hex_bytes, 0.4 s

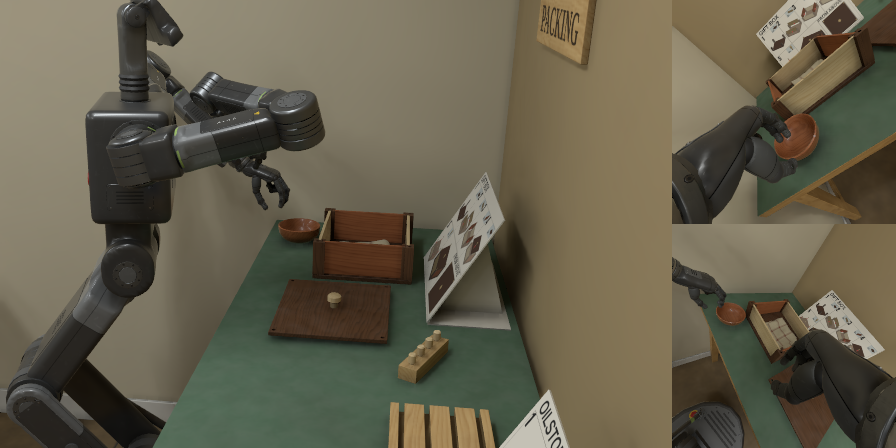R -200 454 1768, -5 99 13, 86 -2 51, 15, tips 15 25 124, 15 69 126, 6 43 74, -10 41 66, -21 39 60. L -166 659 2116, 25 97 -5, -95 26 17, 34, tips 15 -22 124, 24 -71 125, 6 -71 125, -10 -40 66, -21 -39 60. Base. Camera 766, 1 32 95, 100 -3 0

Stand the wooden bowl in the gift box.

800805801800800800D718008008008008008008008008008008008008008008007DC7E29B47FF7EA77BA50800800800800800800800800800800800800800800800800800800
